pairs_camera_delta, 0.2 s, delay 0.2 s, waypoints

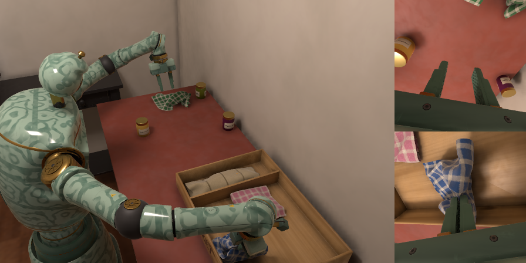R 124 320 919, -9 60 80, 35 77 -54, 3. L -140 -206 1497, 18 90 41, 93 -29 22, 40. Base. Camera 906, -1 -80 -60

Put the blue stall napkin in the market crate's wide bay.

R: position x=+10 y=+56 z=-8 rotation rx=-0.2 ry=-0.7 rz=+1.1 grip=-3 | L: position x=+0 y=+1 z=+0 | base forward=+0 left=+0 turn_left=+0.0
